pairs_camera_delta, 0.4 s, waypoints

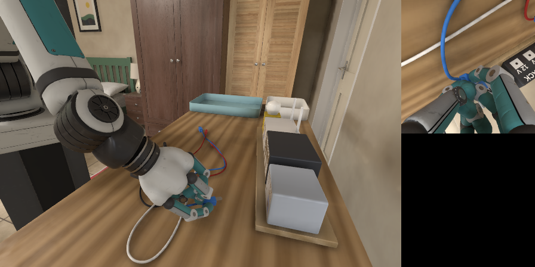R 13 133 387, 66 59 46, 74 -61 -27, 21, tips 0 32 90, 12 -2 144, -2 -9 125, 8 -13 108, -12 -1 145. Base. Camera 1162, 1 -92 -40

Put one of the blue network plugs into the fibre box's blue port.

position x=+7 y=-18 z=-4 rotation rx=+17.2 ry=+4.8 rz=+3.3 grip=+9 thumb thumb_x=+0 thumb_y=-3 thumb_z=+9 index index_x=-17 index_y=+2 index_z=-11 middle middle_x=-10 middle_y=-7 middle_z=-15 ring ring_x=+5 ring_y=-4 ring_z=-15 little little_x=+18 little_y=+0 little_z=-11 | base forward=+0 left=+0 turn_left=+0.0
